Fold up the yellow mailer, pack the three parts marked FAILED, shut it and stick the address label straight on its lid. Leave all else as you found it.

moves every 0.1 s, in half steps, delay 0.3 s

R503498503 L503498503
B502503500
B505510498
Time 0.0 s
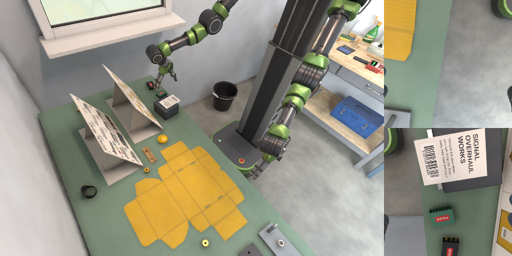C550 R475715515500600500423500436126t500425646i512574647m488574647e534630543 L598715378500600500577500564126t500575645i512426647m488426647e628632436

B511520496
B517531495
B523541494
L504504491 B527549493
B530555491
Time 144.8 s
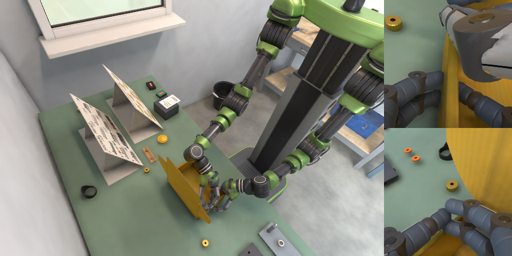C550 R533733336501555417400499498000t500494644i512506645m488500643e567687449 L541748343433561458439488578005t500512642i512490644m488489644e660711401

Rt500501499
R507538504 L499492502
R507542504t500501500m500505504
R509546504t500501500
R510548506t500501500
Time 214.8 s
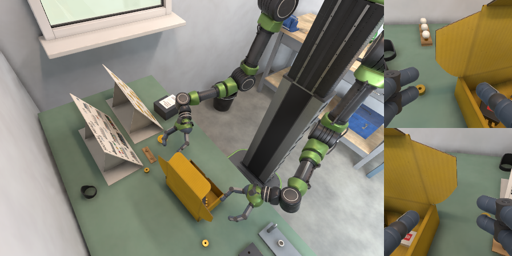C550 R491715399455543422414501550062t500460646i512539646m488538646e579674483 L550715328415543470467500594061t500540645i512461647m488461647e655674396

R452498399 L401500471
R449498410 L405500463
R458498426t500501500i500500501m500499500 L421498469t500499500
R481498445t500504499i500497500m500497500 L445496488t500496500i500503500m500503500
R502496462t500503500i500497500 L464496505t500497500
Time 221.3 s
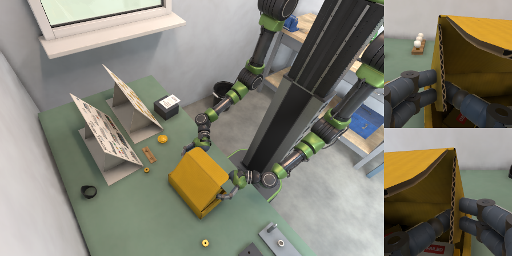C550 R510727388441517421420500560000t500502642i512518645m488518645e589675487 L543728350414517452452500588000t500499642i512481645m488482646e661675403

hold
Lt500494497i500506499m500507498
Lt500498499i500502500m500502499
Lt500501500i500499500m500499500
Lt500502500i500498500m500498500
Rt500509495i500491499m500490497 Lt500504500i500497500m500497500
L500502500500500500500t500506500i500496500m500496500
Lt500517502i500492500m500493500
Lt500517503i500492501m500493500
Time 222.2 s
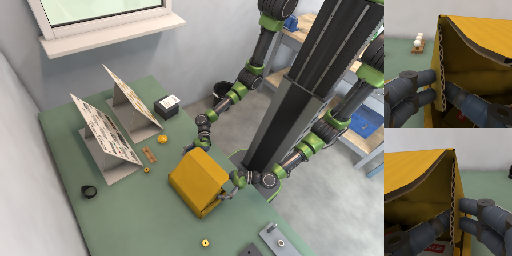C550 R511728388440516421420500560000t500502642i512518645m488518645e589675487 L543729350414517453452500588003t500500642i512479645m488480646e661675403

Lt500514502m500494500
Lt500507502i500500501m500499501
Li500504500m500504500
Li500507500m500507500
Lt500501500i500507500m500507500
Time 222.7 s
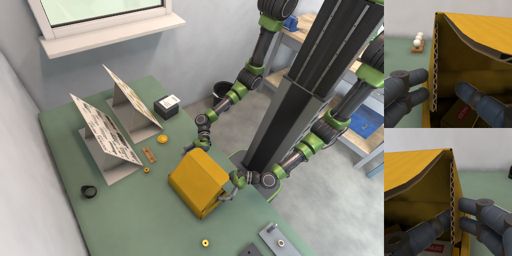C550 R510728388440516421420500560000t500502642i512518645m488518646e589674487 L543729350414517453452500588030t500518644i512470646m488472646e661675403

Li500506500m500506500
Li500506500m500506500
L505498505
L513498509i500505500m500505499
L535494522i500505499
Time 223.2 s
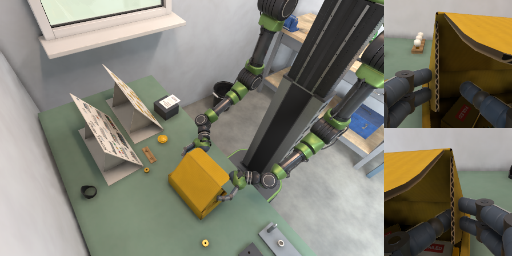C550 R510728388440516421420500560000t500502642i512518645m488518646e589674487 L543729350414517452452500588028t500522646i512476647m488476647e661675403

L561490535i500505499
L591484552i500505499
L605476559497502497500t500505500i500499499m500497499
L589458555484512479500t500508500i500493499m500491500
L562438546469522461500i500491500
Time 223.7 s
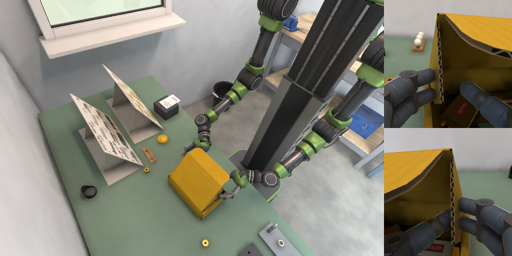C550 R510728388440516421420500560000t500502642i512518645m488518646e589674487 L547729352414517453452500588025t500522645i512479647m488480647e665674405

L523416539455530442500m500493500
Rt500511494m500488496 L491402537448532431500i500496500
L461392539445534426500i500498500m500498500
L440390539443532426500
L421394536441532425500
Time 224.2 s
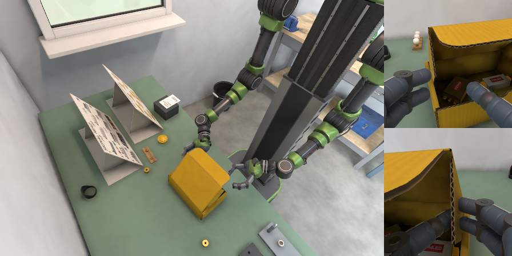C550 R510728388441516421420500560000t500502642i512518646m488518646e589674486 L561721363413525458462517591039t500529646i512473646m488473646e681671417

L410402534441530425500
L404418530441530425500
L403438526441532425500
L413470517442532424500
L425496508445532426500
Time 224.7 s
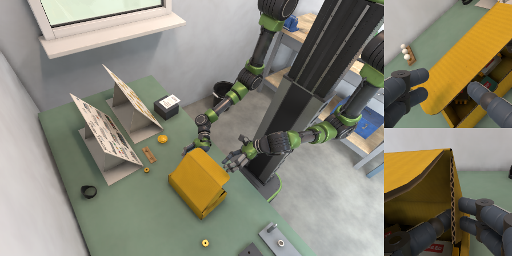C550 R511728388440516421420500560000t500502642i512518646m488518646e589674487 L549702372422551464502559581041t500530646i512471646m488471646e673673406

L451508501460524442500
L473506501476516465500
hold
L500500500
hold
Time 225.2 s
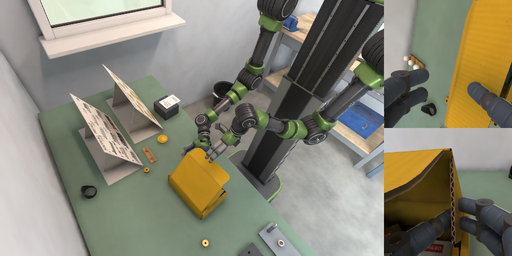C550 R510728388441516421420500560000t500502642i512518646m488518646e589674487 L533697374444570455550572549041t500530646i512471646m488471646e636672399

hold
hold
hold
L501520496503496495500
Rt500508495i500494499m500491497 L500538492506494492500
Rt500503499i500498500m500497499 L500548492
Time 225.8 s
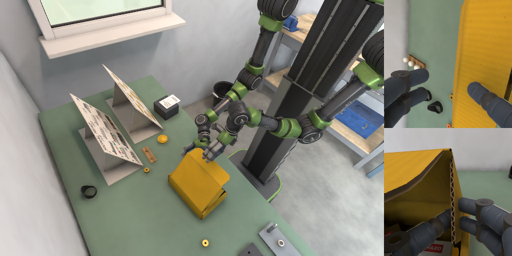C550 R510728388441516421420500560000t500502642i512518646m488518646e589674487 L532697374446571455554571546041t500530646i512471646m488471646e635671399

R502504501t500499500i500501500m500501500 L503544495
R505504503t500498500i500502500m500502500 L504530499
R509502510t500497500i500503500m500503500 L504518501
R524498529t500496500i500504500m500504500
R541492551t500480502i500509500m500509500 L502506501t500502500
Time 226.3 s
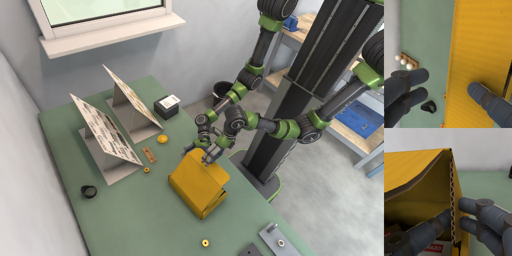C550 R510728388441516421420500560001t500501642i512519646m488519646e589674487 L532703373450574455555568549041t500530645i512471646m488471646e634671399

R553488567t500480502i500507500m500506500 L502504501
R550486570504496499500t500484502i500503500m500502500
R516490560519472493500t500492501i500498500m500497500 L502502501t500503501
R474500548538444486500i500496500m500496500 L502502499
R437514534553424480500 L502504499t500503501
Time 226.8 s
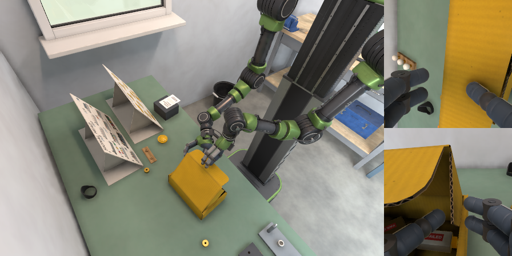C550 R515728393441517421420500560025t500484644i512527646m488526646e595674491 L532706373450574455555567549040t500528645i512471646m488471646e634671399

R410526514558420478500 L499504498
R409530491553430480500 L499504498
R425524468538452486500 L500504500
R451518457 L502502499500500500500t500502500
R476518463 L504502501
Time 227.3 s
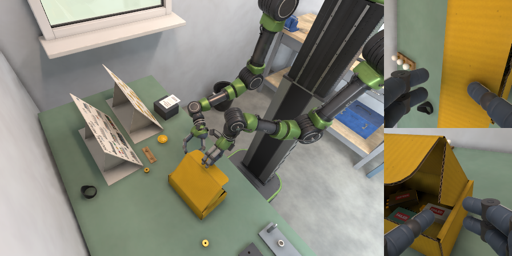C550 R511730401474541412404497527029t500477645i512524646m488523646e578674483 L532706373450574455555567549042t500530646i512471646m488471646e634671399

R489518474 Lt500501500
R496522486 L504502501
R498522494 L502506499
R499518496 L499514498
L497528497
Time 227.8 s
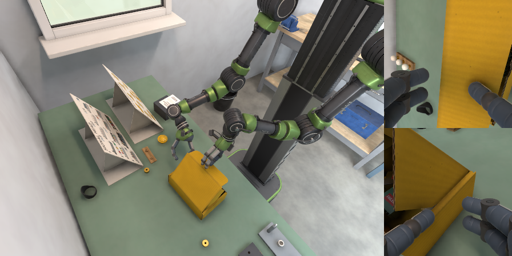C550 R503734395491553416401500511029t500477645i512523646m488523646e563670476 L532707373450574455556567549042t500531646i512471646m488471646e635671399

R502512499t500500501 L494550491
L491562490t500499500i500501500m500501500
Rt500499501 L494556493t500495499i500504499m500504499
L502542499495500505500t500491498i500507499m500507499
L507534504486500516500t500486496i500511497m500511497
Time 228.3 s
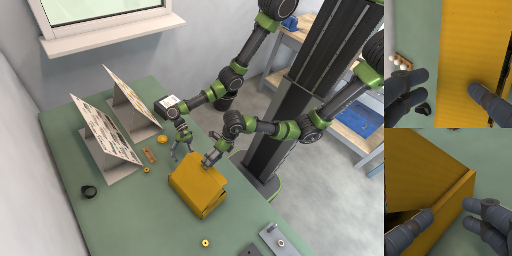C550 R502736395491552415401500511030t500476645i512523646m488523646e560668475 L532710373450574455555567549042t500530645i512471646m488471646e635671399

L511534510476500527500t500492498i500508499m500508499
L513540509470500535500
L513540511468500535500t500498500i500504500m500503500
L513542511471502532500t500500501i500502500m500501500
Rt500499501 L513542509476502527500t500501502i500500501m500500501
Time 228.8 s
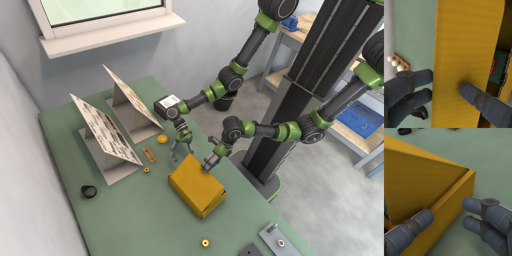C550 R502736395491552415401501511030t500476645i512523646m488523646e560668475 L532719373446569452552572546026t500520643i512478645m488477645e639672400

L513544509481502524500t500502502i500499501m500499501
L510540508484500519500
L508528506i500501500m500501500
Lm500501500
Li500501500
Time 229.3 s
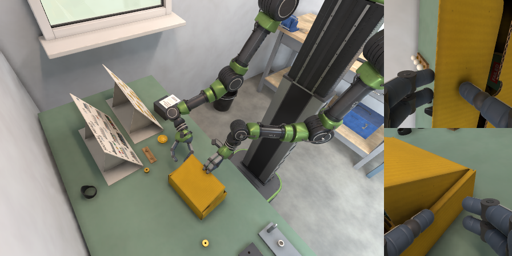C550 R502736395491552415401501511030t500476645i512523646m488523646e560668475 L535726375434547441535588531027t500521644i512477646m488477646e651674402

L499502498
Lm500501500
Lt500502501
R503510497t500497501i500502500m500502500 L499500498503500497500i500501500m500501500
R503504497t500496501 L501500498511500487500t500504501i500498500m500498500
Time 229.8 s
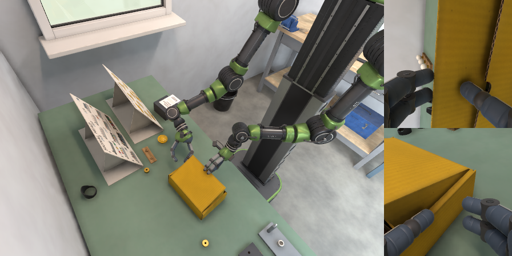C550 R502736395491552415401501511030t500476645i512523646m488523646e560668475 L536729376432542440531591528028t500522645i512477647m488477647e652674402

R503496497 L504500499522500475500t500507500i500495500m500495500
R501482504502500501500t500496501 L507500502535500460500t500510500i500492500m500492500
R498466517 L510502506542500456500t500507500i500495500m500495500
R497448544 L513510511537500459500t500508500i500492500m500492500
R498442577503500510500t500506499i500496500m500496500 L516522514527500470500
R502456615510498530500 L516542514516500481500i500495500m500496500
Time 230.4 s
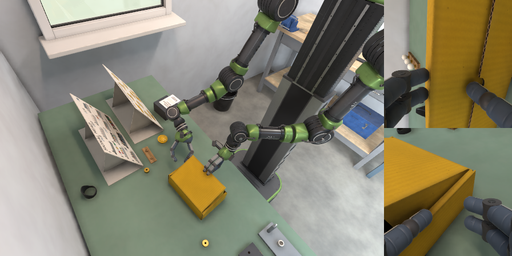C550 R502735395491553416401501511035t500473646i512525646m488525646e561669475 L536730376439557445543582538042t500530645i512470647m488471647e650674401

R503474642517494549500t500506499m500496500 L513552511508500492500m500498500
R504488661522494558500t500501500i500499501m500500501 L510556508500500500500
R504496669522494558500t500504499i500498500m500498500 L507550504497500505500i500501500m500501500
R505498673521494554500t500501500i500499500m500499500 L505540503
R503500675520494551500t500504499i500497499m500496499 L504528501i500502499m500502500
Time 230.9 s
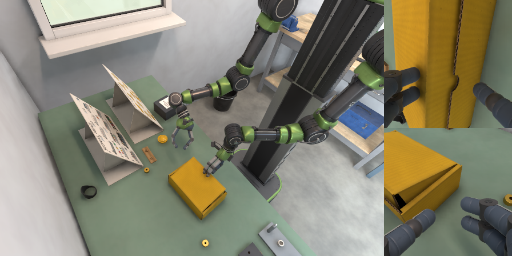C550 R501727412484555418402485509026t500478645i512522646m488521646e571672482 L539736379450574455555568549057t500536645i512462647m488462647e643673400

R503500675519496547500t500500501i500499500m500499500 L502516499
R503502675518496545500t500503499i500497499m500497499 Li500503500m500503500
R505502675518496545500t500499501i500499501m500500501
R505502675518496545500 Li500503500m500503500
R503502675518496545500 Lm500503500
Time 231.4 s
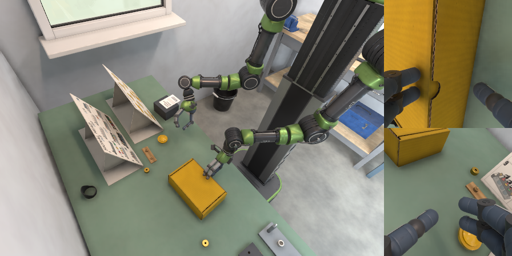C550 R501727445467557424412452502022t500481645i512520646m488519646e588674488 L539742379448572454553570548056t500536645i512463646m488462647e644673401

R503502675518496545500 Li500503500
R504502677519496547500 Lm500503500
R504502677521494548500 Lm500503500
R504504677522494550500
R504502677523494554500 Lm500503500
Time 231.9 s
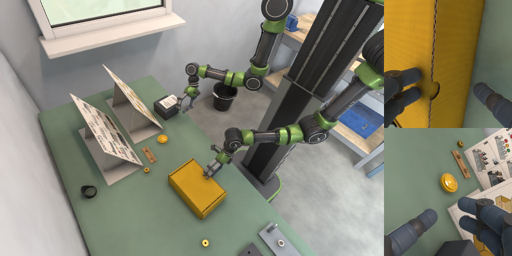C550 R501727481452552430432427492022t500480646i512519647m488519647e595674486 L539742379448572454553570548055t500536645i512464646m488464647e643673401

R503504675525494562500
R505504656525494562500
R505504611521496546500 Li500503500
hold
hold
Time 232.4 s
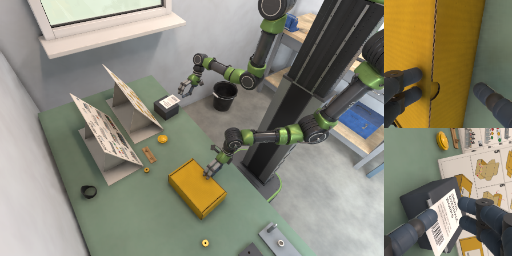C550 R501727510439543433458411481022t500480646i512519647m488519647e592675487 L539742379448572454553570548055t500536645i512464646m488464647e643673401

hold
R502498501
Li500502500
R499508496498502501500 L502498501t500502500i500500501m500501499
R488536487495502503500 L504490501m500500499
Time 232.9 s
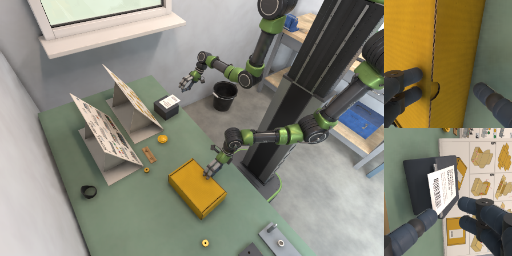C550 R501727521434538436473407473022t500480646i512519647m488519647e590675489 L539742379448572454553570548054t500536645i512465647m488465647e643673401

R477558477493500506500 L507472504i500499500
R466564468 L516444512m500499500
R464554464t500501500i500499500m500499500 L520430511507494502500t500493500i500508499m500506500
R465538462 L516438500524478506500t500488501i500513500m500511501
R470522465t500502499i500498499m500498499 L507456480544460511500t500488501i500512500m500511501
R476510473t500506498i500495498m500495498 L500472463557448514500t500498500i500502500m500502500
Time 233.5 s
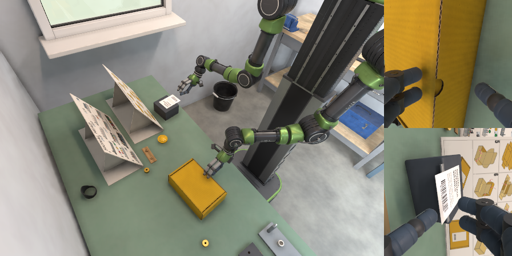C550 R497735518433534435475406476022t500480646i512519647m488519647e588674491 L540738380448572454554569548056t500538645i512464647m488465646e646674401

R483502482t500505500i500494500m500494500 L493476450564444516500t500498500i500502500m500502500
Ri500496500 L491478442566442515500t500496499i500503499m500502499
R497498495t500503501i500497501m500496501 L491476436569442517500t500491498i500506499m500506499
Rt500505500i500496500m500495500 L490474430569442517500t500499500i500501500m500501500
Rt500505500i500495500m500494500 L492474425567442517500t500501500m500501500
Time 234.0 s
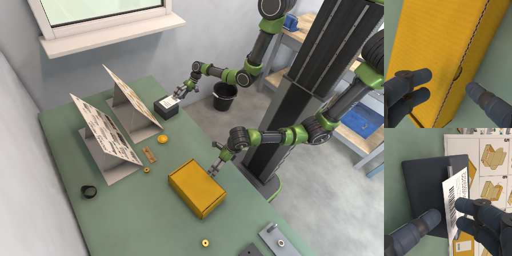C550 R492739513433534434475406476013t500485645i512515646m488515646e587674492 L541731377453580462536557574037t500528646i512474647m488473647e646674399

Rt500505500i500495500m500494500 L492474423567442517500
Rt500505500i500495500m500495500 L489474422567440517500
Rt500503500i500498500m500498499 L492474423569440517500
R502496499t500504498i500498499m500496498 L490474424566440515500
R502488499t500507496i500495497m500493496 L492476425566442515500
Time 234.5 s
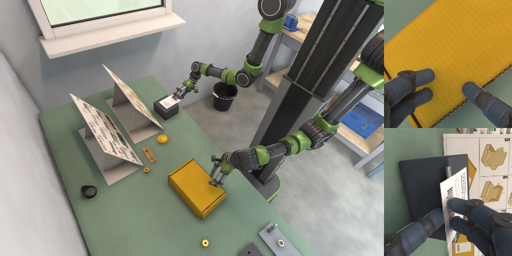C550 R491739512433534435475406476001t500490646i512509647m488508647e587674492 L539727364455588482498519598030t500524645i512477647m488477646e642673394

R501474498t500509495i500493496m500491496 L493478429566442515500
R499452498503500497500 L495480435567442517500
R499426496507500494500i500493497m500491496 L497482443567440517500
R499398498510500491500 L497484449567440517500
R501394498510500489500m500492497 L499488459560448515500
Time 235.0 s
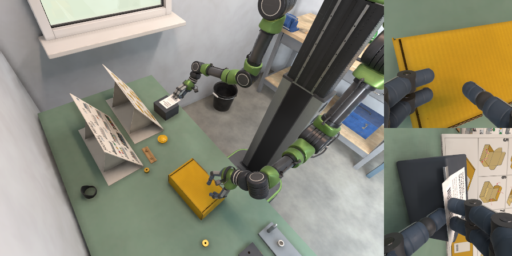C550 R491737512433534435475406476000t500493645i512507646m488507647e587674491 L536722349449586505458470586030t500524645i512477647m488477646e640671385

R501420498 L499492473542464511500
hold
R500482500501500498500
hold
L502498501500498500500
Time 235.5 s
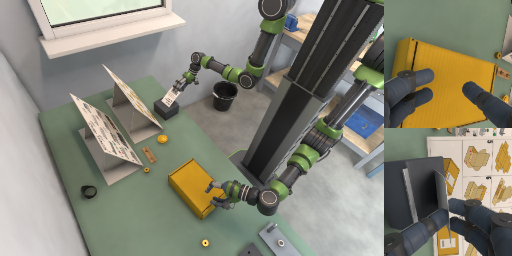C550 R491722511434541437470409471000t500493644i512507646m488506647e590675489 L535720342438577517440440552030t500524645i512477647m488477646e641671383

hold
hold
hold
R488468464
R478442425502502499500
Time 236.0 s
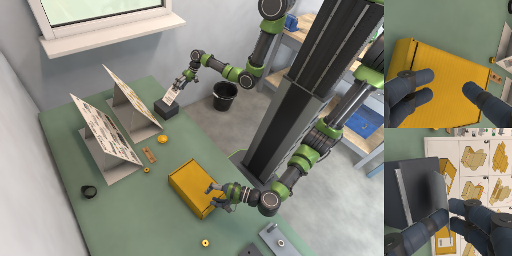C550 R491720511435542437469409471000t500493644i512507646m488506647e590675489 L535720341436575517438437547030t500524645i512477647m488477646e641671383

R477430382
R488436356501502498500
R501450342
R514464337501502498500
R522476335
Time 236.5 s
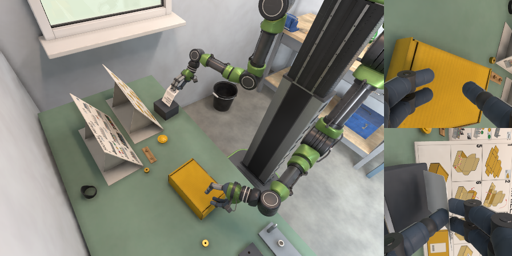C550 R487713501435544438468410470000t500493644i512507646m488506647e594674486 L535720341437575517438437547030t500524645i512477647m488477646e641671383

R530484333
R534490334500500500500
R538494332
R540498334500500500500
R543500335500500500500
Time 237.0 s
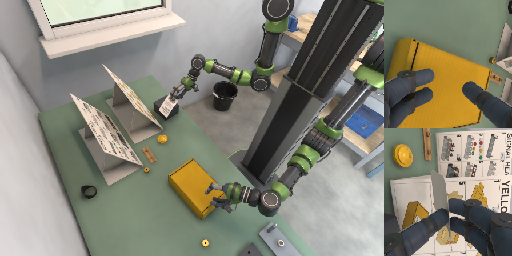C550 R489707473435545440467411469000t500493644i512507646m488506647e604674486 L535720341436575517438437547030t500524645i512477647m488477646e641671383

R545504335
R549506336499500498500
R551508335
R554508337501500498500
R556510338
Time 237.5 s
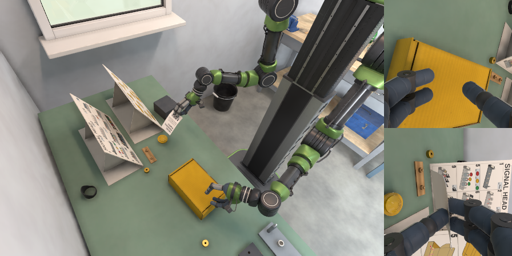C550 R496707441434546440466411469000t500493644i512507646m488506647e609673494 L535720341436575517438437547030t500524645i512477647m488477646e641671383

R560510339
R565512340501500498500
R567510341
R572510344
R579510348501500498500
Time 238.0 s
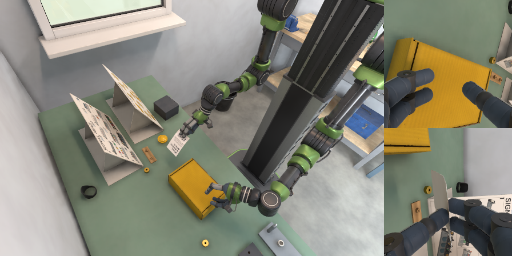C550 R505709410434547441465412468000t500493644i512507646m488506647e599674496 L535720341437575517438437547030t500524645i512477647m488477646e641671383

R590508356
R595506369501500498500
R577502407501500498500
R550500445
hold
